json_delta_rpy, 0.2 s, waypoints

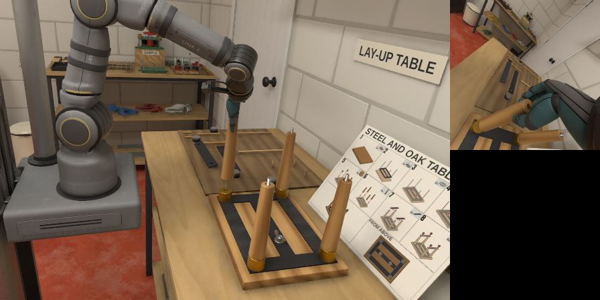R 428 27 262, 4 2 -100, 37 93 3, 20, tips 13 23 104, 20 56 105, 6 56 105. Base. Camera 125 -794 571, 30 86 -40, 95 -29 9

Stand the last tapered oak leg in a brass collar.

{"arm": {"position": {"x": -0.4, "y": 0.5, "z": -32.2}, "rotation": {"roll": -0.2, "pitch": -0.1, "yaw": 0.0}, "grip": 0.06, "thumb": {"thumb_x": 1.4, "thumb_y": 21.1, "thumb_z": -7.0}, "index": {"index_x": -1.2, "index_y": -11.3, "index_z": -3.4}, "middle": {"middle_x": -0.5, "middle_y": -8.9, "middle_z": -4.1}}}
